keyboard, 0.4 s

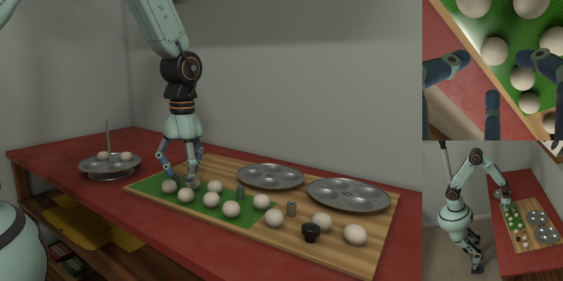R -69 273 717, 0 100 0, 99 0 -12, 53, tips 0 -35 147, 30 18 146, -30 17 146. Base. Camera 362, 0 26 97, 100 1 0

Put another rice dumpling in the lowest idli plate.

> d2 f30 e1 x1
